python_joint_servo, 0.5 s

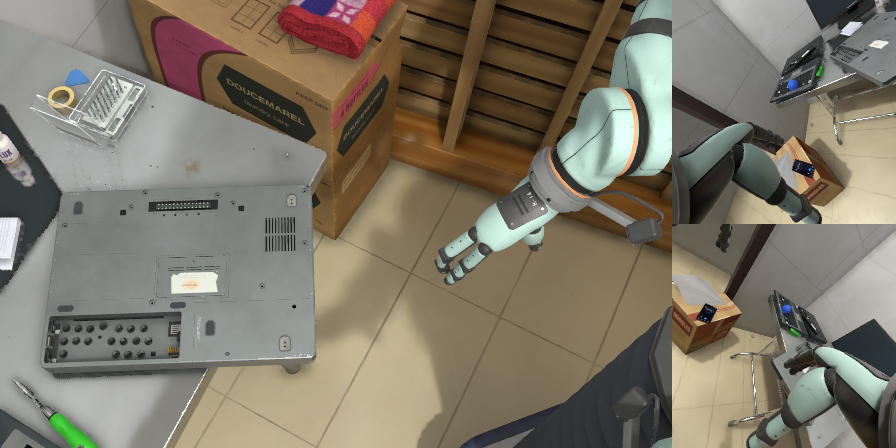R joints -37 57 -23 143 13 -64 72, 188 -286 195, 0 0 -100, 100 0 0, 81, tips 13 -10 103, 18 89 104, 3 90 105. L joints 10 5 -61 115 17 -119 99, 279 -27 204, 0 0 -100, -100 0 0, 81, tips 13 10 103, 18 -89 104, 3 -89 105. Torso joints 377. Camera 453 -37 949, -15 -41 -90, -94 34 0
right.servo_j([-0.640, 0.989, -0.395, 2.490, 0.230, -1.117, 1.260])
right.gripper.move(0.081)
right.move_thumb(0.013, -0.010, 0.103)
right.move_index(0.018, 0.089, 0.104)
right.move_middle(0.003, 0.090, 0.105)
left.servo_j([0.168, 0.084, -1.071, 2.004, 0.292, -2.085, 1.733])
left.gripper.move(0.081)
left.move_thumb(0.013, 0.010, 0.103)
left.move_index(0.018, -0.089, 0.104)
left.move_middle(0.003, -0.089, 0.105)
torso.move(0.377)

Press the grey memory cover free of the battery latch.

right.servo_j([-0.639, 0.988, -0.396, 2.489, 0.230, -1.117, 1.259])
right.gripper.move(0.063)
right.move_index(0.014, 0.089, 0.104)
right.move_middle(0.004, 0.039, 0.073)
left.servo_j([0.167, 0.085, -1.070, 2.004, 0.292, -2.086, 1.732])
